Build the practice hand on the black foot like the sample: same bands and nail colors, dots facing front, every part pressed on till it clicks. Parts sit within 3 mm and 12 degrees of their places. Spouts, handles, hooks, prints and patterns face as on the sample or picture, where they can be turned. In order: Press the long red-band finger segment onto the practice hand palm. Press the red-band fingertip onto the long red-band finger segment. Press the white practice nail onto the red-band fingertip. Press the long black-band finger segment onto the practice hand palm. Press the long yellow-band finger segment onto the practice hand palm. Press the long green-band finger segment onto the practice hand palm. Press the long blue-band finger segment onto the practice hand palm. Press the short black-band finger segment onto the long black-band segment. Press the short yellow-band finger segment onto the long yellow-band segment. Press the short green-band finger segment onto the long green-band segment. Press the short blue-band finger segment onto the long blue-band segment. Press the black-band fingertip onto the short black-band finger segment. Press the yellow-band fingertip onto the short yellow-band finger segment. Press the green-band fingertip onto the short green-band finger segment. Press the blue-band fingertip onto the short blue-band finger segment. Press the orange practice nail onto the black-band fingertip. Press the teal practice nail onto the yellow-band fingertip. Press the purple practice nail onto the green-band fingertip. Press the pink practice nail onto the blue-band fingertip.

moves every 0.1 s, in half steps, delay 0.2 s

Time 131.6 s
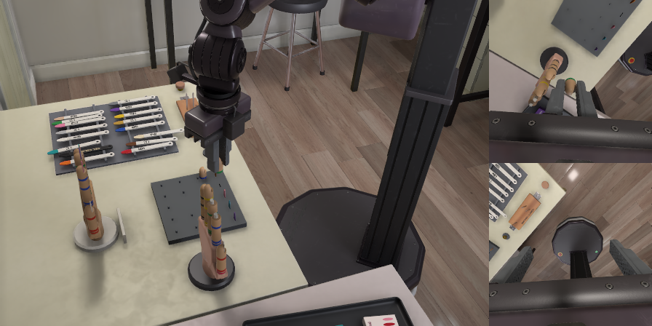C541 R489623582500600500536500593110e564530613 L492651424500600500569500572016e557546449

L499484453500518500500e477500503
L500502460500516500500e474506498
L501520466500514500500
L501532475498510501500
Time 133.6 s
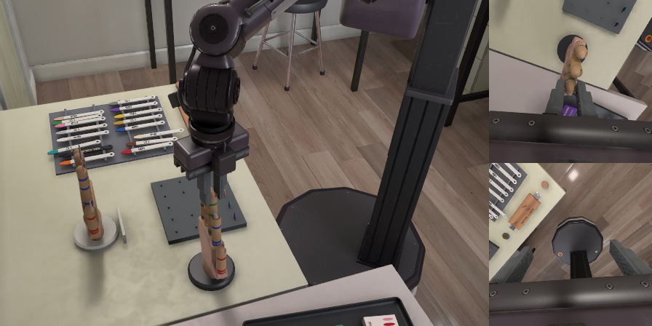C541 R490623583500600500536500593110e564530612 L490658410499600500581501558016e549551445

hold
hold
L502508504
L502496504
L502494504
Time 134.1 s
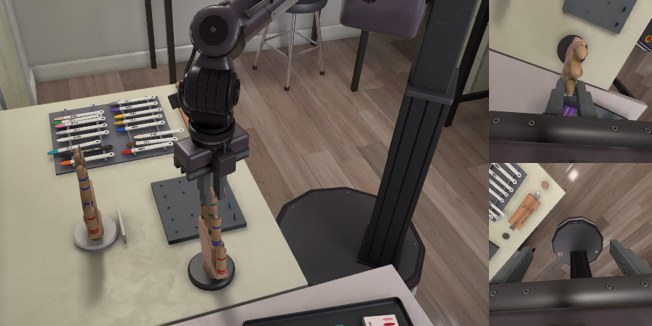C541 R490623582500600500536500593110e564530612 L490658410500600500582500558016e549551445

hold
hold
hold
L504494503500500500512
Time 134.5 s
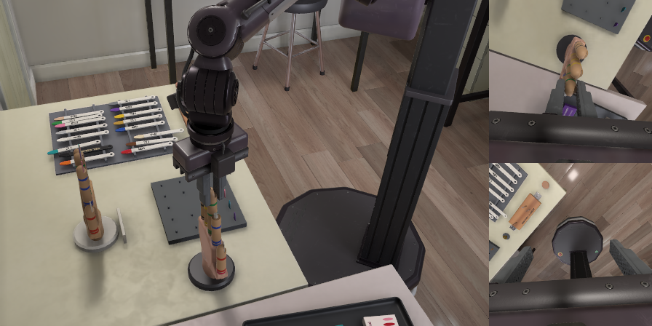C541 R489623582500600500536500593110e564530613 L490658410500600500582500558016e549550446

hold
hold
hold
hold
L503498501
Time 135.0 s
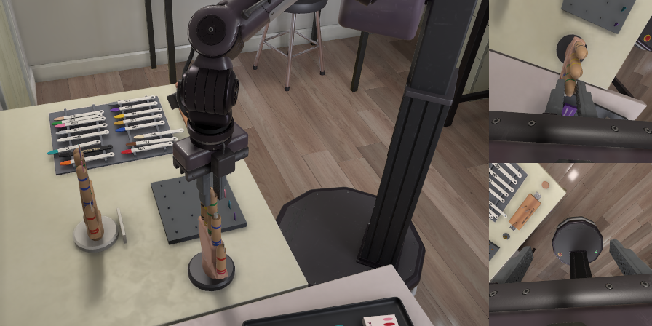C541 R489623582500600500536500593110e564530613 L490658410500600500582500558028e549550446

hold
hold
hold
hold
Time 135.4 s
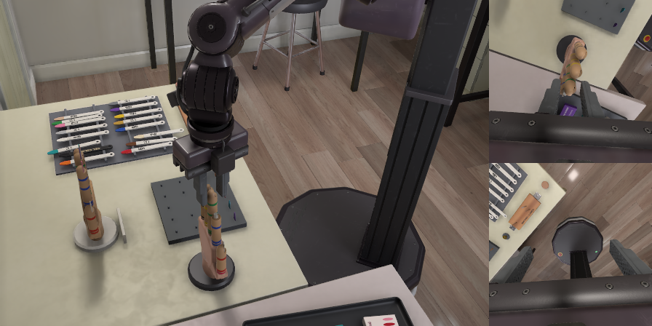C541 R489623582500600500536500593110e564530613 L490658410500600500582500558028e549550446

hold
hold
L503480501
L502462504
L501460515500502500500
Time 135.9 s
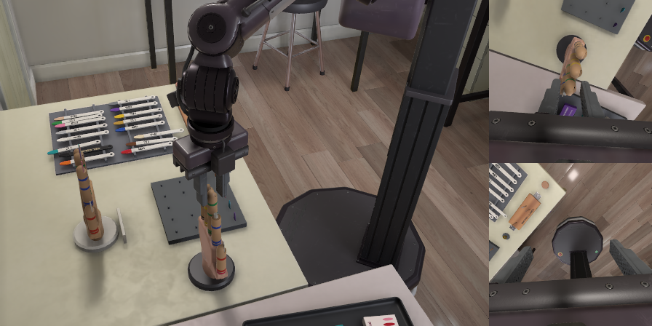C541 R489623582500600500536500593110e564530613 L490656410500600500582500558028e549549446

L499466530500506500500
L499484541500508500500
L495500552501508502500
L494516559501510502500
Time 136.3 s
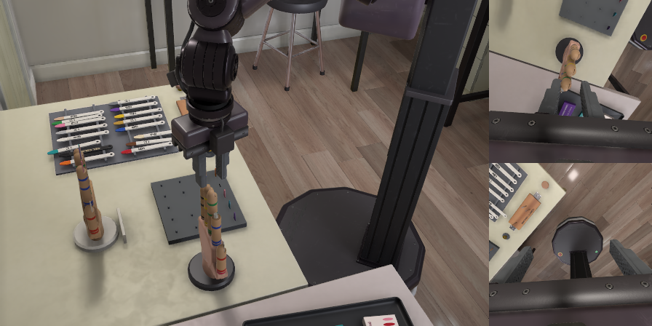C541 R489623582500600500536500593110e564530613 L489650416500600500584500555028e552545449

L492528564500512500500e497512490
L493540569500512500500
L490546573500512500500
L492552576500514500500
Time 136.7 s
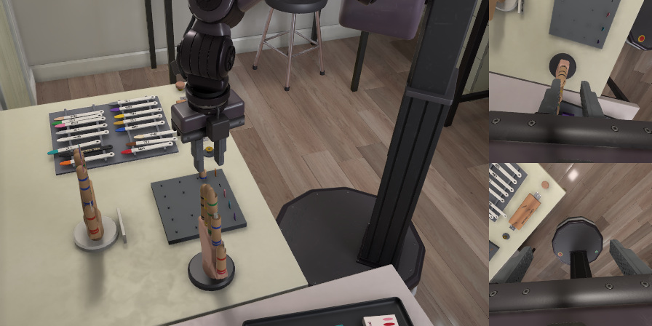C541 R489623582500600500536500593110e564530613 L487656430500600500588500548028e552547448

L491558579500514500500
L491562579500514500500
L493564578500514500500
L492564576501514502500
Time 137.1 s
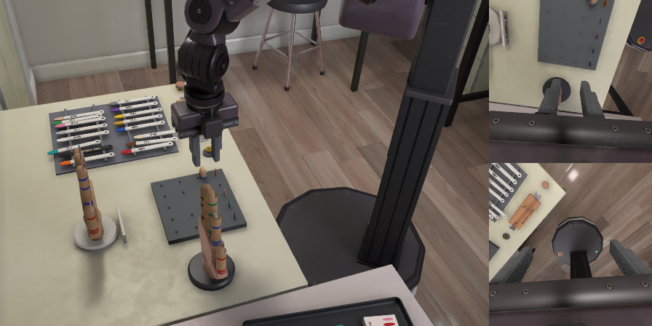C541 R489623582500600500536500593110e564530613 L485669447500600500593500538028e545553445

L491562574501512502500
L493560571500512500500
L493558566500512500500
L493552562501510502500
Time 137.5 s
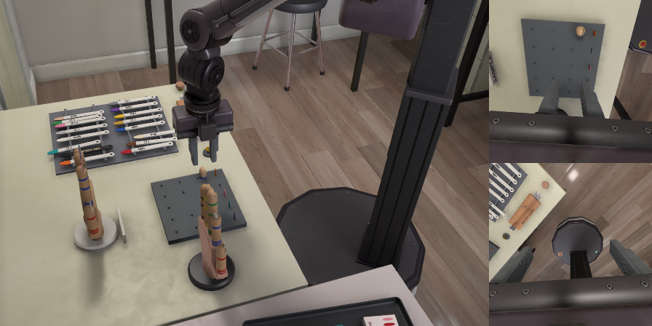C541 R489623582500600500536500593110e564530613 L483683463500600500596500528028e535564441

L496546554501510502500
L498538544500508500500
L498528532498506501500
L499514516
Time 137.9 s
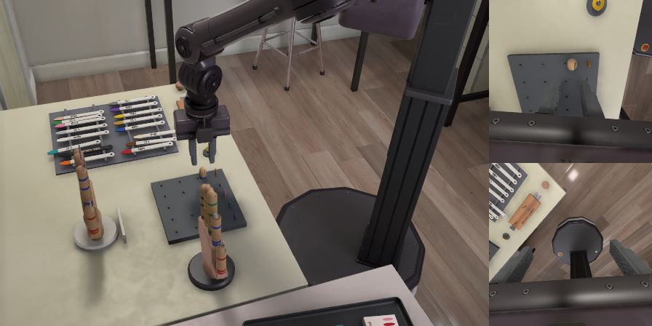C541 R489623582500600500536500593110e565530613 L481694475500600501598500521028e528580438

L501502506
hold
hold
L504508500
